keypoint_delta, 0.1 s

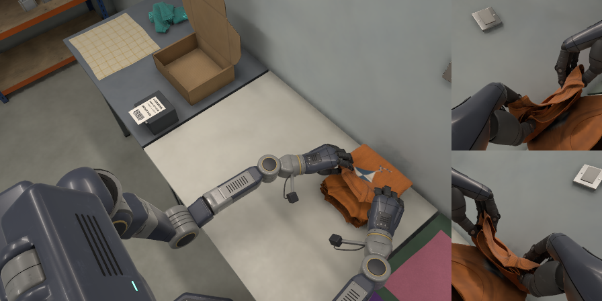R 350 949 440, 27 66 70, 26 -75 61, 3, tips 18 43 123, 22 62 127, 4 60 126, -12 54 122, -28 54 109. L 277 947 533, 75 66 9, -65 75 -11, 3, tips 18 -44 123, 21 -63 127, 4 -61 126, -13 -54 122, -28 -55 109. Base. Camera 1046, -7 83 55, 100 8 0

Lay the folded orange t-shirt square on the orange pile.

R497505497502495503500501497t500517492i499484495m501492497r499499500l500500500 L496506497505494503499501501t500484493i499518494m500506497r500501500l500500500 B500500500
